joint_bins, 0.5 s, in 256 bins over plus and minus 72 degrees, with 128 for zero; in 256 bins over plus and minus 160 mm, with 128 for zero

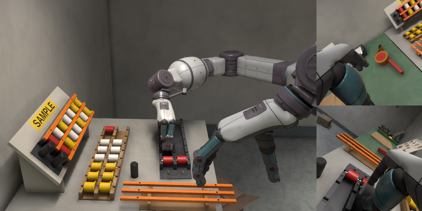R joints 111 58 -80 105 125 -60 -59, 664 -142 68, -1 23 -97, -8 97 23, 14, tips 21 35 153, 23 83 155, 9 56 78. L joints 91 83 -16 130 88 -99 42, 520 398 335, 0 0 -100, -100 0 0, 119, tips 22 14 152, 30 -130 154, 6 -130 154. Torso joints 349. Base. Camera 654 929 726, 4 -91 -42, -100 -4 0

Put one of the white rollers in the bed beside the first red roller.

124 128 128 127 128 130 124 0 128 128 128 128 128 128 128 128 128 128 128 128 128 128 128 128 255 128 128 128 128 128 128 128 128 128 128 128 128 128
